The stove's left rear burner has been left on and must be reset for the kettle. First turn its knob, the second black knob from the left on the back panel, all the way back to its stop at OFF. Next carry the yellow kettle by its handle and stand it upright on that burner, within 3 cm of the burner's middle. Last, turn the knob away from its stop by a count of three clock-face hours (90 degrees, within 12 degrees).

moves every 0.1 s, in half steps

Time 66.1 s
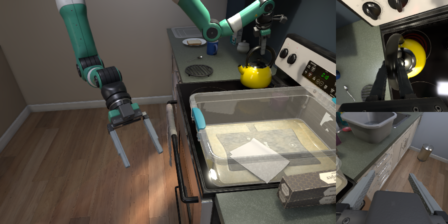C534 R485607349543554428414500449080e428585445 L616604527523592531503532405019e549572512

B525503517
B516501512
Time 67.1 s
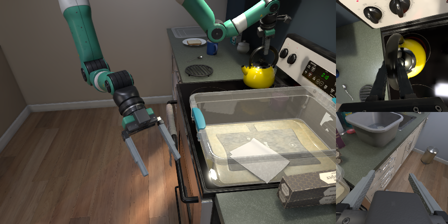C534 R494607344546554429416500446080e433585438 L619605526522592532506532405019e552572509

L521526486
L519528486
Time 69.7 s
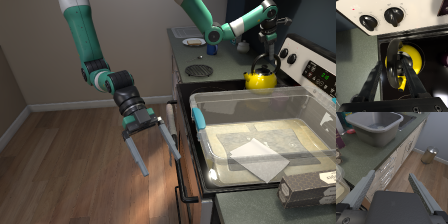C534 R494607344546554429416500446080e433585438 L624607522534589530512527404046e548575508

L554464487488492454500
L563480491488492452491
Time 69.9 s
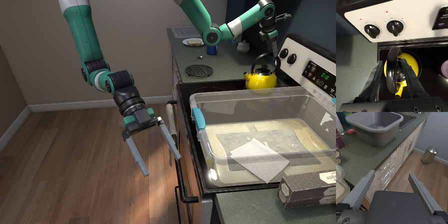C534 R494607344546554429416500446080e433585438 L626604521542586528516524404043e547576508

L568490497488492452485
L569500501490492453500
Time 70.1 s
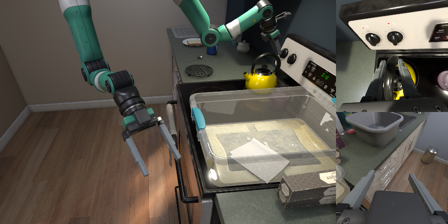C534 R494607344546554429416500446080e433585438 L631602520552581526521518404028e545577509

L569508505491492457500
L564516508492494463500
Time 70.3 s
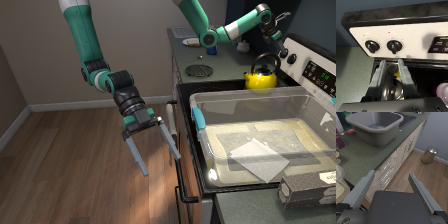C534 R494607344546554429416500446080e433585438 L638602520563573526526511404028e543578509

L559524511492496470500
L553528512
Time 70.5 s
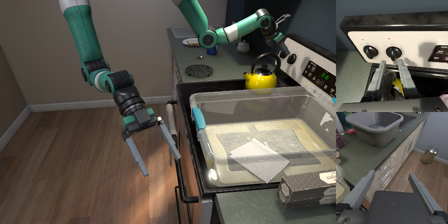C534 R494607344546554429416500446080e433585438 L643604521569568525528507404028e543579509

L548532513
L539528511
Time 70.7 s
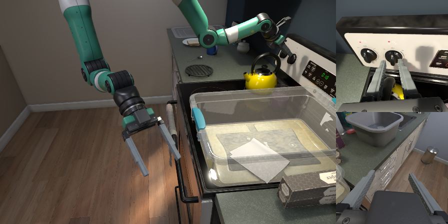C534 R494607344546554429416500446080e433585438 L647606522572565525529505404028e544578510

L528524510
L517514506
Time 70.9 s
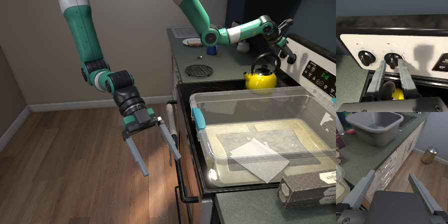C534 R494607344546554429416500446080e433585438 L650609523572565525529505404028e546577510

hold
hold
